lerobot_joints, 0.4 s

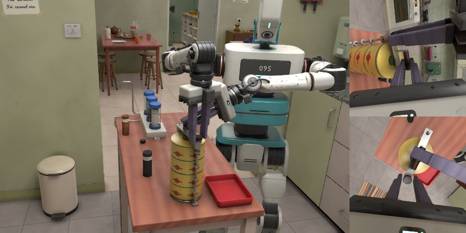R joints 101 27 -81 52 90 -108 162, 594 -260 254, -1 0 -100, -68 73 0, 35. L joints 96 -4 -95 78 60 -27 -47, 528 -300 267, 41 -81 -43, 20 -38 90, 15. Torso joints 390. Base. Camera 1556 -257 682, -93 -7 -36, -9 100 3
{"right_j1.pos": 101.4, "right_j2.pos": 27.2, "right_j3.pos": -81.3, "right_j4.pos": 52.0, "right_j5.pos": 89.6, "right_j6.pos": -107.5, "right_j7.pos": 162.4, "right_grip.pos": 28, "left_j1.pos": 96.4, "left_j2.pos": -3.9, "left_j3.pos": -95.2, "left_j4.pos": 77.7, "left_j5.pos": 59.8, "left_j6.pos": -27.4, "left_j7.pos": -47.4, "left_grip.pos": 12, "t1.pos": 390.0, "forward.pos": 0.0, "left.pos": 0.0, "turn_left.pos": 0.0}

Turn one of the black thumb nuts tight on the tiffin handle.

{"right_j1.pos": 100.6, "right_j2.pos": 27.1, "right_j3.pos": -79.7, "right_j4.pos": 52.4, "right_j5.pos": 88.2, "right_j6.pos": -108.0, "right_j7.pos": 125.6, "right_grip.pos": 28, "left_j1.pos": 96.3, "left_j2.pos": -3.9, "left_j3.pos": -95.2, "left_j4.pos": 77.6, "left_j5.pos": 59.9, "left_j6.pos": -27.0, "left_j7.pos": -47.8, "left_grip.pos": 8, "t1.pos": 390.0, "forward.pos": 0.0, "left.pos": 0.0, "turn_left.pos": 0.0}
